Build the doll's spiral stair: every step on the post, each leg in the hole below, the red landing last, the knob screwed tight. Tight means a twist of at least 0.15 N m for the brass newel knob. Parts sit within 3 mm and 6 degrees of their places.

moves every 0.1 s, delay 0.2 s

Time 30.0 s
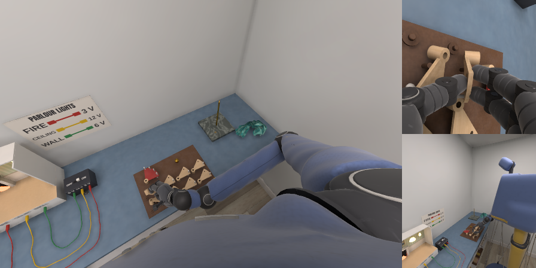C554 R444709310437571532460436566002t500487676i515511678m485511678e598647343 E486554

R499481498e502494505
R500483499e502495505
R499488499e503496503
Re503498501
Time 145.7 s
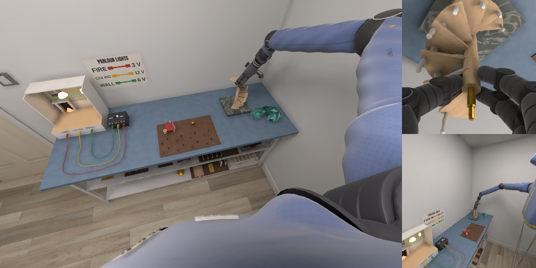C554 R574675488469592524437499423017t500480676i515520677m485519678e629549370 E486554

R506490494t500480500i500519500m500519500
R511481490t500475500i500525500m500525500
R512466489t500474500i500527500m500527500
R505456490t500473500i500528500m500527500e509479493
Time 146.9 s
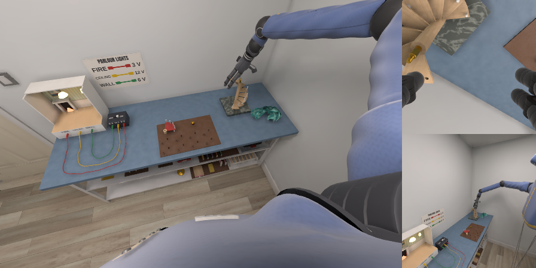C554 R551662472476595520436500423117t500430677i515569678m485569678e626538372 E486554

R436523471497500496500e453510523
R436523471497500495500e451511522
R437523471497500495500e448515521
R439522472497500496500e447516518
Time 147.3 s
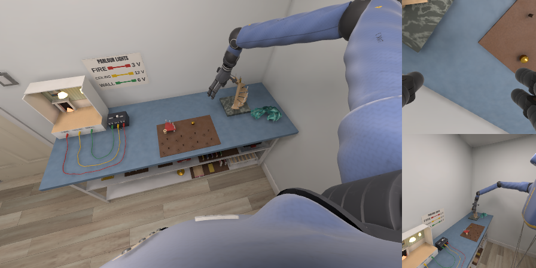C554 R524673461482597515436501423118t500429677i515569678m485569678e608541381 E486554

R440522472497500496500e446517517
R441521473497500496500e444517515
R441518475498500496500
R444524473498500495500
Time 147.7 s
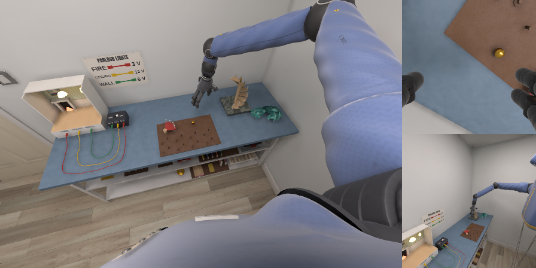C554 R499682449489599511436501423118t500429677i515569678m485569678e587546387 E486554

R443521474498500496500
R443520474497500496500e438521504
R443520474497500496500e435519501
R444520474498500496500e435520498
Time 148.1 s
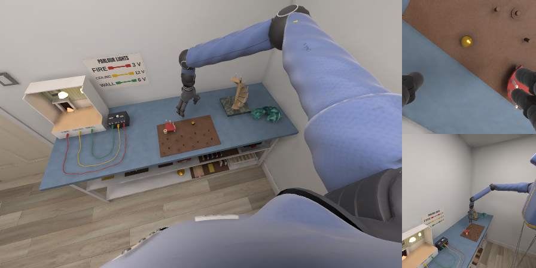C554 R476692439494600507436502423118t500429677i515569678m485569678e563555391 E486554

R447519476499500496500e438522495
R454517478499500497500e446519493
R465512484499500498500e458516493
R477507489499500498500
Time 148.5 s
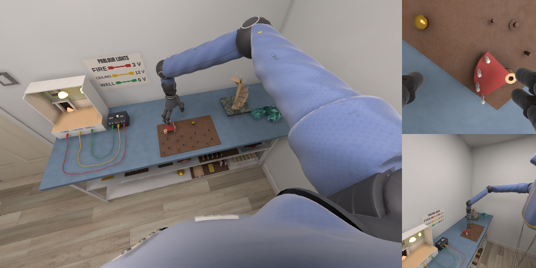C554 R454701430500600504436503423118t500429677i515569678m485569678e539561389 E486554

R489503494
hold
R500499499
hold
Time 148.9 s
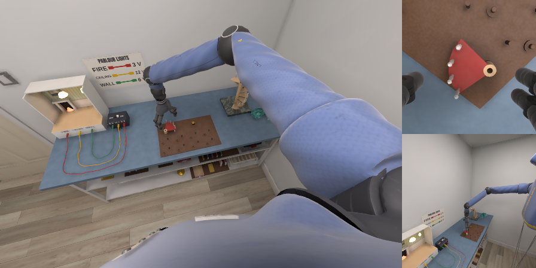C554 R447704426503600502436504423118t500429677i515569678m485569678e532564388 E486554

R499501498t500505500i500496500m500496500
R498511499t500513500i500488500m500488500
R498523499i500488500m500488500
R498532498500501500500i500488500m500488500
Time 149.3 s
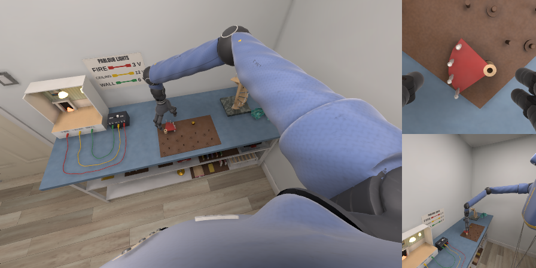C554 R446705426502600503436504423113t500432677i515567678m485567678e531565387 E486554

R499532499t500503500i500488500m500488500
R499527499501500501500t500503500i500489500m500489500
R499519499t500506500i500495500m500495500
R500510498t500508500i500499500m500496500
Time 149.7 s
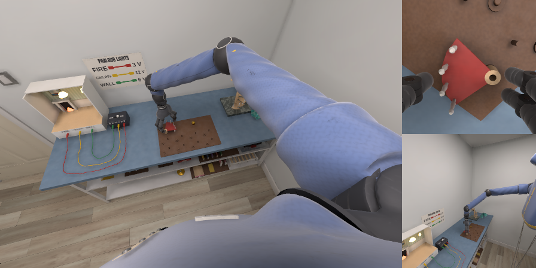C554 R446718426503600502435503424087t500442677i515551678m485551678e528575385 E486554

Rt500498500m500499500
Rt500499500i500496500m500496500
Rt500504499i500492499m500494499
Rt500508499i500491499m500492499
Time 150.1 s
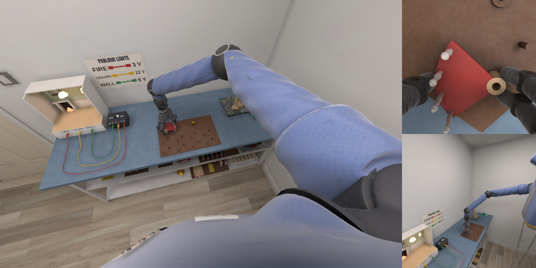C554 R446722426502600503436503423081t500445677i515550678m485547678e527577385 E486554

hold
Rt500510499i500489499m500491499
hold
Rt500509500
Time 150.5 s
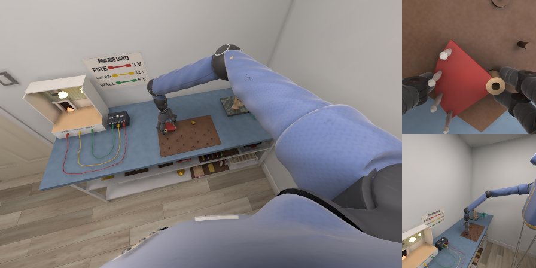C554 R446722426502600503436503423077t500447676i515548678m485544678e527577385 E486554

Ri500488499
R500497499
R500492499e496496500
R500486499e498490501
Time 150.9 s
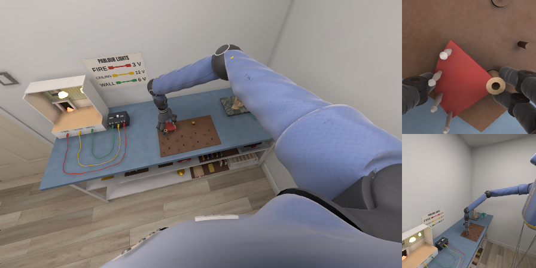C554 R446722426502600503436503423076t500447676i515547678m485543678e528577385 E486554

R499479499e501487502
R500474498
R502466500500499499500t500510499i500490499m500494499
R508461503500495499500
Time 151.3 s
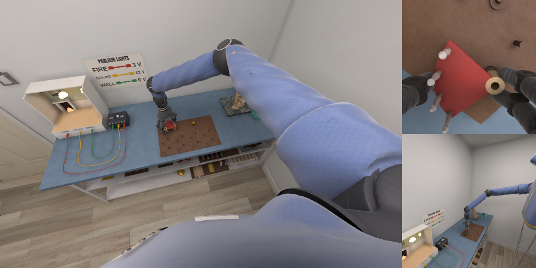C554 R446715426502600503436504423076t500446677i515547678m485543678e529571386 E486554

R525461510499486500500
R541462518499478500500
R553464525500472500500e540461508
R556466526500469500500e540459505
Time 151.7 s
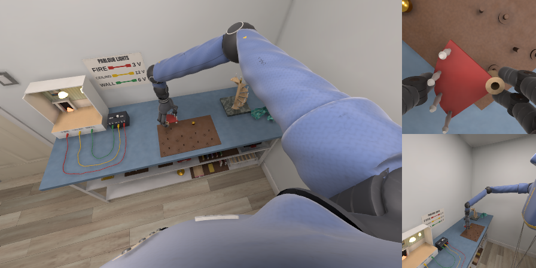C554 R456699431501600504451504413076t500446676i515547678m485543678e541558390 E486554

R558467527499468499500
R557467526499468499500
R556466527500468500500e546478498
R557466527500468500500e549489497
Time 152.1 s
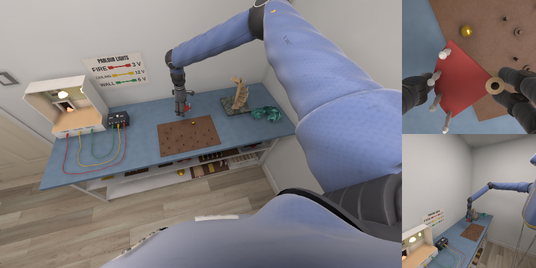C554 R479685442500600504494504400076t500446676i515547678m485543678e558540391 E486554

R558467526500469500500e547490495
R558467526500469499500e541489494
R557467526500468499500e537489493
R556466527500468499500
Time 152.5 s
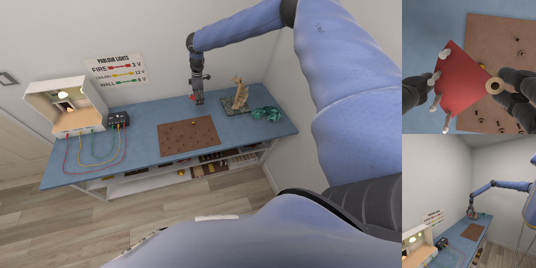C554 R503672453498600504539504408076t500446676i515547678m485543678e579534388 E486554

R556468527500468500500
R556469527500468500500
R556474526500470499500e521498494
R555479526501471499500e523515496
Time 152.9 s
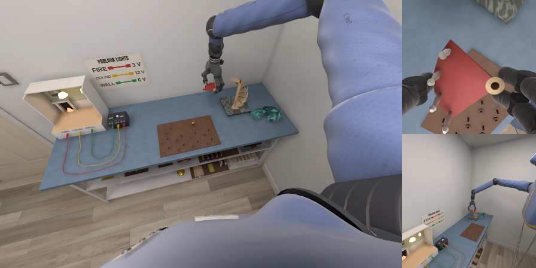C554 R527660465496600502576504435076t500446676i515547678m485543678e591525384 E486554

R555487525500472499500e519519497
R553491525500473500500e510516499
R548496522500476499500e503516501
R542498519501479499500e496511503
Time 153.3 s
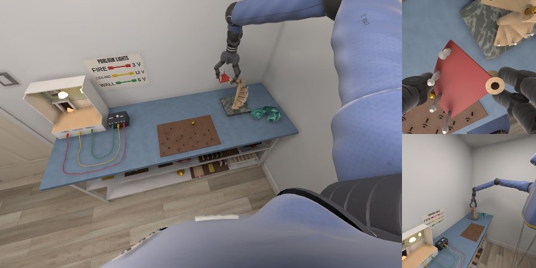C554 R549654476496600501596504471076t500446676i515547678m485543678e600529382 E486554

R531499514501484499500
R520498509501489499500
R509498503
hold
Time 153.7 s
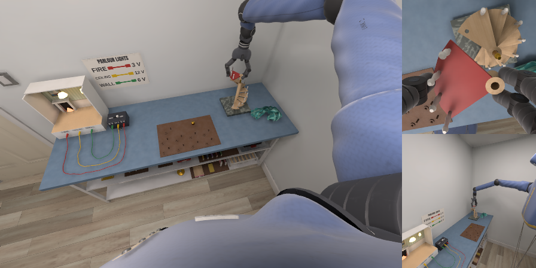C554 R564654482496600500600504495076t500446676i515547678m485543678e600531382 E486554

R500499498
R500498498500500500500
hold
hold
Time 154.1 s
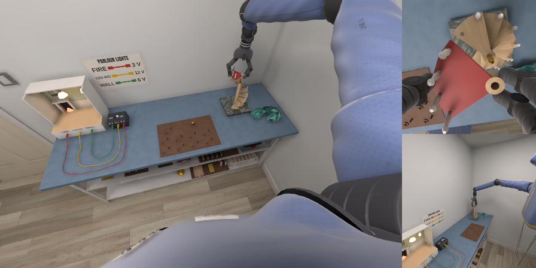C554 R565654483496600500600504496076t500446676i515547678m485543678e601531382 E486554

R499499500
R499502506501501500500
R500507512501502500500
R500510512
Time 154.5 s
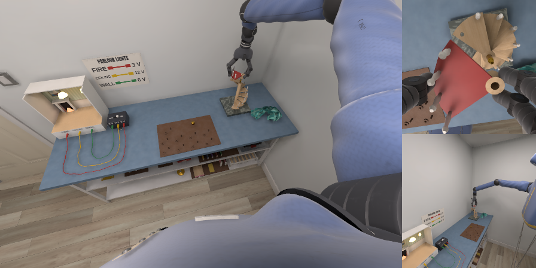C554 R565654484496600501600504496076t500446676i515547678m485543678e599531383 E486554

R499511507500501500500
R499510502501501500500
R500511498
R500513497
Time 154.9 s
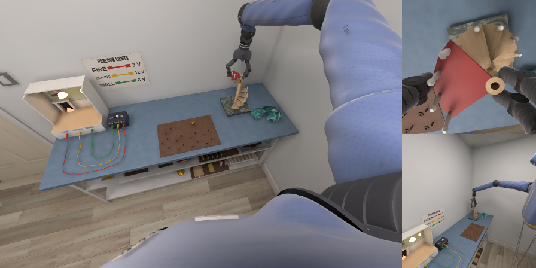C554 R565660488496600501600504494076t500446676i515547678m485543678e595536384 E486554

R499515497500500500500
R499514498
R499510498
R499504499
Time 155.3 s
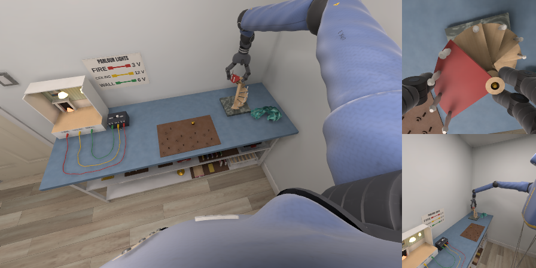C554 R565666488496600501600504494076t500446676i515547678m485542678e594540385 E486554

hold
hold
R499498498t500508500i500492499m500496500
Rt500503500i500497500m500499500
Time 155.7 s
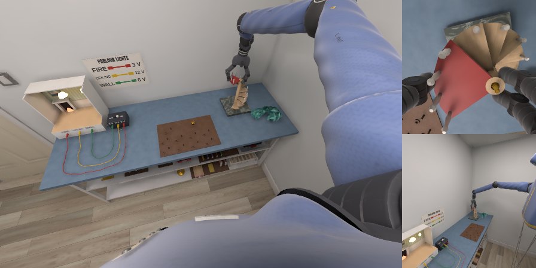C554 R565667488496600501600504494077t500446676i515547678m485543678e593541385 E486554

Rt500499500i500501500m500501500
R499496498t500498500i500502500m500502500
R499484498t500497500i500503500m500503500
R500470498t500496500i500504500m500504500
R500455498t500494500i500509500m500514500
R498449496500502500500t500497500i500507500
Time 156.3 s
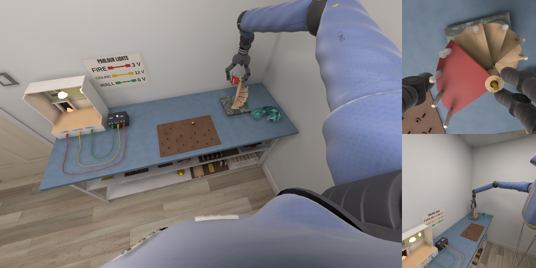C554 R565662488496600501600504494084t500443676i515551678m485546678e595537384 E486554

R486459489499511500500t500501500m500508500
R471479480499521500500t500501500
R459509473499530499500t500501500
R456528472499533499500
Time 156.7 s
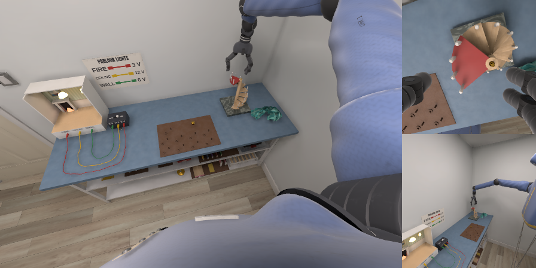C554 R559647485496600502598505479095t500441676i515557678m485558678e599529383 E486554

R470525481499522500500
R488509492
R499498497500501501500
hold
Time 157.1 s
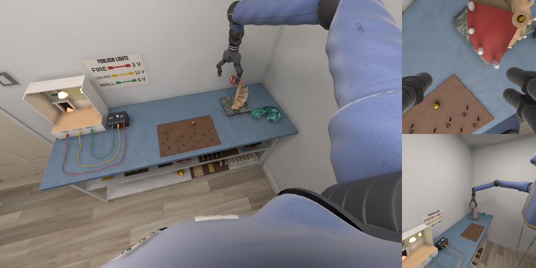C554 R548655477497600502586503450094t500441676i515557678m485558678e600535383 E486554

R497500496500502500500t500504500i500496500m500495500
R479516486499515500500t500512500i500488500m500487500
R460533475499529499500i500488500
R450542468499536499500t500511500i500488500m500488500
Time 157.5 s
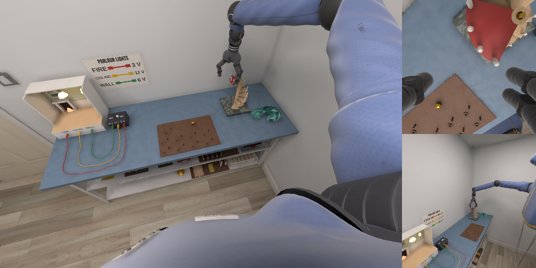C554 R545657476497600502582504443085t500446677i515553678m485553678e599537384 E486554

R450541468500537500500t500511500i500488500m500489500e482535506
R452540469500537500500t500502500i500498500m500498500e480534506
R452539468499537500500t500506499i500496499m500495499
R453541468499536500500t500501500i500499500m500499500
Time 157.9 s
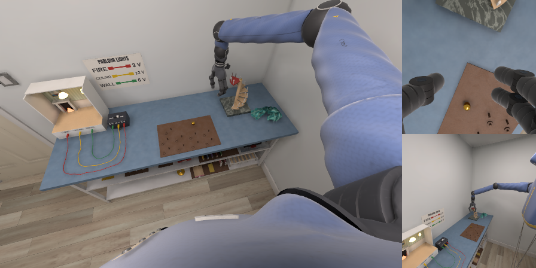C554 R525676463499600502542502409060t500458677i515540678m485540678e593551386 E486554

R453536471499535501500t500505500i500496500m500497500
R454538470499534501500t500502501m500498501
R455538471499534500500t500503500m500498500
R458535473500532500500t500507498i500495499m500495499
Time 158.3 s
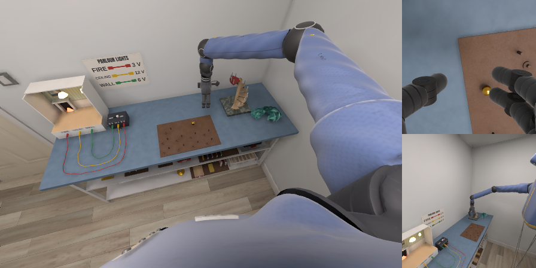C554 R508690453500600501498501400055t500461676i515538678m485538678e586561387 E486554

R463531476500528501500t500500499i500499500m500499500
R473522482500521501500t500498500i500501500
R483514487500514500500
R490505493
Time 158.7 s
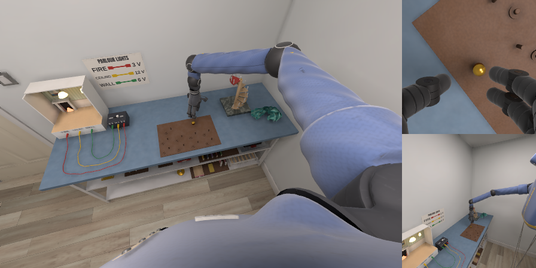C554 R492705442500600500454500411050t500464676i515535678m485536678e575579386 E486554

hold
R499498499500500501500
R500498499
R500500499t500503500i500497500m500496500
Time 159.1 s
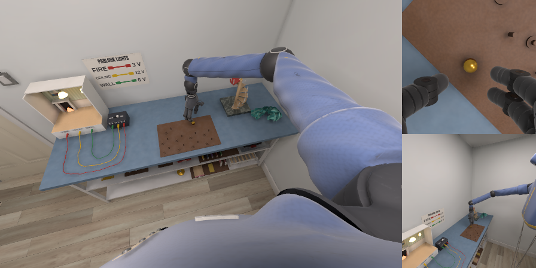C554 R489707441500600500449500414052t500462676i515536678m485536678e573580386 E486554

R500511499t500511500i500489500m500488500e492506500
R500523498i500489500
R501531498t500511500i500489500m500488500
R501531498t500511500i500489500m500489500
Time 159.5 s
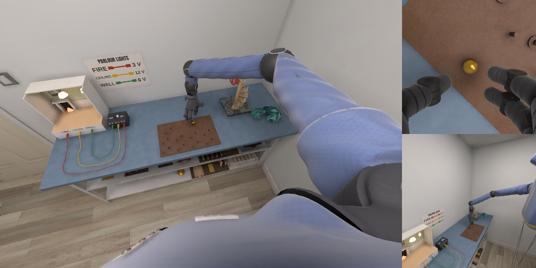C554 R489712441499600500449499414035t500471676i515528678m485527678e572583386 E486554

R500526498t500500501i500499500m500499500
R499518498t500503499i500497499m500497499
R500510499t500504500i500496500m500496500
Rt500504500i500496500
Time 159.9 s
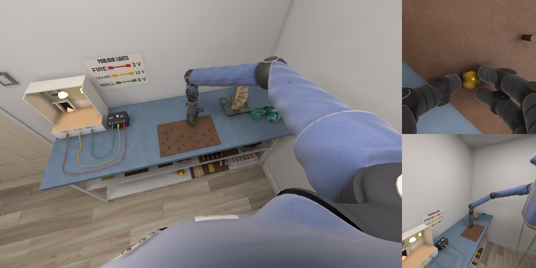C554 R489723441499600499449499414022t500477676i515522678m485520678e569589384 E486554

R500498499t500498501i500501501m500501501
Rt500502499i500499499m500498499
Rt500506497i500496498m500495497
Rt500509497i500494498m500493497
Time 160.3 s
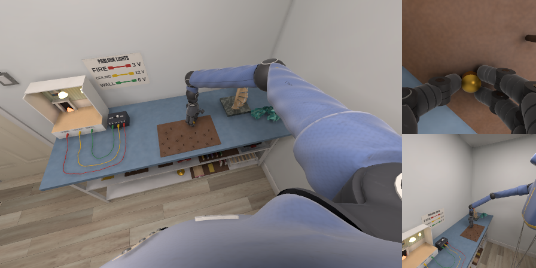C554 R490724441499600500449499414019t500479677i515520678m485519679e569590384 E486554

Rt500508497
Rt500508497i500494498m500494498
Rt500508497m500493498
hold
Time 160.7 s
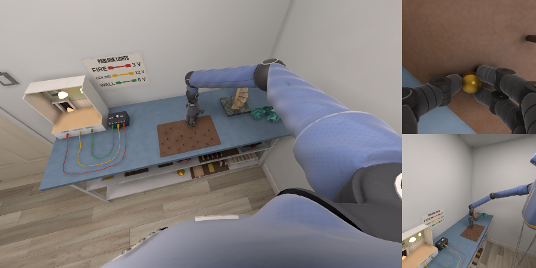C554 R490725441499600500449499414015t500481676i515519677m485517678e569590384 E486554

hold
hold
hold
R500491499
R500484499
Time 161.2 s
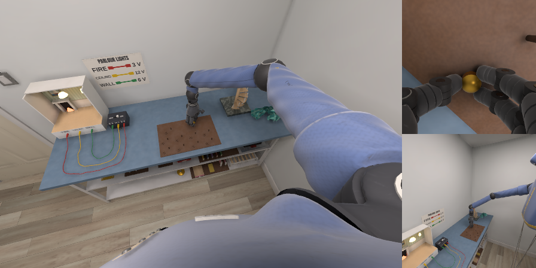C554 R490725441499600500449499414015t500481676i515519677m485517678e569590384 E486554

R500477499
R500474499
R501466500500498500500
R506460502500494499500e508475505
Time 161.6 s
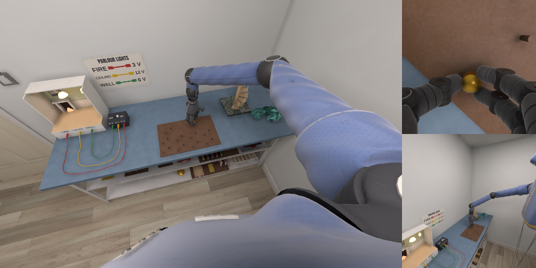C554 R490717441499600500449500414015t500481676i515519677m485517678e572586385 E486554

R520454509500481499500e514466506
R533452515500469500500e524461504
R544451521499460500500
R547451522499456500500
